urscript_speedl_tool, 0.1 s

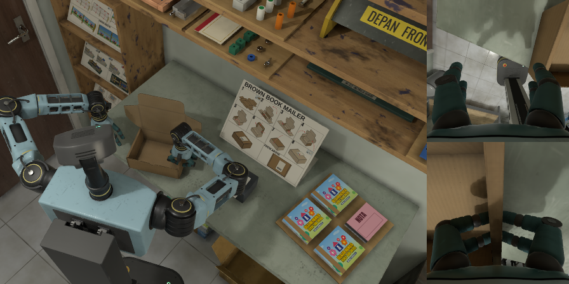R -73 1515 957, 0 100 0, 97 0 -25, 3, tips 19 -10 107, 19 9 107, -19 9 108, -19 -10 108. L -398 1421 1022, 1 100 0, 97 -1 -25, 112, tips 19 66 131, 19 -67 132, -19 -66 131, -19 66 131. Base. Camera 1541, 3 82 58, 100 -4 0

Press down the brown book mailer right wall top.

speedl(in_tool([0.003, 0.006, 0.002, 0.00, 0.00, 0.00]), a=5) # right
rq_move(255) # right
set_thumb([0.000, 0.000, 0.000]) # right
set_index([0.000, 0.000, 0.000]) # right
set_middle([0.000, 0.000, 0.000]) # right
set_ring([0.000, 0.000, 0.000]) # right
speedl(in_tool([0.003, 0.007, 0.000, 0.02, 0.00, 0.00]), a=5) # left
rq_move(0) # left
set_thumb([0.000, 0.000, 0.000]) # left
set_index([0.000, 0.000, 0.000]) # left
set_middle([0.000, 0.000, 0.000]) # left
set_ring([0.000, 0.000, 0.000]) # left
set_base([-0.003, -0.290, 0.34])
